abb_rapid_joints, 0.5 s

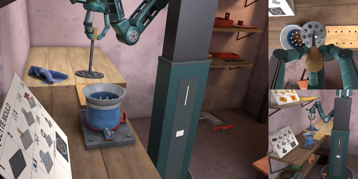R joints -100 37 123 30 -114 164, -56 428 350, -9 13 -99, 75 -65 -15, 25, tips 0 -20 151, 20 11 152, -17 10 152. Torso joints 754. Base. Camera -979 740 539, 80 -45 -39, -46 -89 8
MoveAbsJ [-100.0,36.5,122.7,29.6,-113.7,163.7], vmax, fine, tool0;
g_MoveTo 25.0;
Set_thumb [0.0,-19.7,151.3];
Set_index [19.5,11.3,151.7];
Set_middle [-17.4,10.1,151.8];
Set_torso [753.8];
Set_base [0.0,0.0,0.0];

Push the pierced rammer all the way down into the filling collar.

MoveAbsJ [-114.1,43.6,105.4,28.5,-113.5,156.9], vmax, fine, tool0;
g_MoveTo 10.0;
Set_thumb [0.0,4.7,137.7];
Set_index [-12.6,-7.2,129.9];
Set_middle [14.2,-7.7,129.1];
Set_base [0.1,0.0,0.0];
